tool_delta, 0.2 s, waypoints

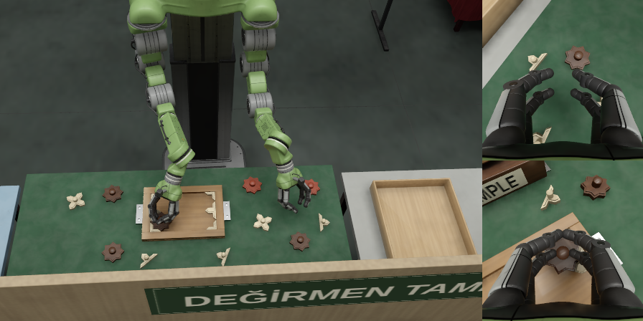R -209 1620 858, -31 74 -60, -89 -1 45, 0, tips 18 -6 146, 18 7 146, -18 18 146, -18 -18 146. L 285 1578 905, 35 79 -51, -83 1 -56, 27, tips 18 22 146, 18 -22 146, -18 -22 146, -18 22 146. Base. Camera 1674, 4 82 57, 100 -5 0

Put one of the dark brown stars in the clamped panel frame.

R496500504499500502500t500502499i500497498m500496499r500504499 L500500500501499501499t500500499i500500500m500500500r500500500 B500500500
